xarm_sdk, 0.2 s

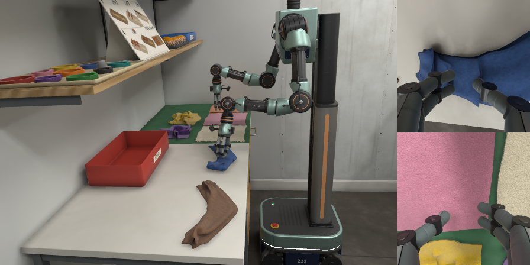R 483 -234 107, 0 0 -100, -1 100 0, 40, tips 0 -29 146, 12 28 147, -12 28 147. L 396 388 38, 12 33 -94, -32 -88 -35, 25, tips 0 21 146, 12 -20 146, -12 -20 146. Base. Camera 234 1766 630, 18 -93 -32, -98 -17 -7
right.set_servo_cartesian([482.8, -233.8, 106.9, 180.0, 0.0, -179.5])
right.set_gripper_position(267)
right.move_thumb(0.0, -28.8, 145.6)
right.move_index(11.5, 27.7, 146.7)
right.move_middle(-11.5, 28.1, 146.5)
left.set_servo_cartesian([396.1, 388.0, 37.8, -159.3, -0.1, -19.8])
left.set_gripper_position(167)
left.move_thumb(0.0, 21.5, 145.6)
left.move_index(11.5, -20.3, 146.3)
left.move_middle(-11.5, -20.5, 146.3)
base.move(0.0, 0.0, 0.0)

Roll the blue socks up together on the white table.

right.set_servo_cartesian([482.7, -233.5, 107.0, 180.0, 0.0, -179.5])
right.set_gripper_position(266)
right.move_thumb(0.0, -28.9, 145.6)
right.move_index(11.5, 27.6, 146.4)
right.move_middle(-11.5, 27.5, 146.2)
left.set_servo_cartesian([391.9, 375.7, 39.4, -167.5, -0.4, -19.8])
left.set_gripper_position(170)
left.move_thumb(0.0, 22.2, 145.6)
left.move_index(11.5, -21.2, 146.7)
left.move_middle(-11.5, -20.4, 146.4)
base.move(0.0, -0.1, 0.0)
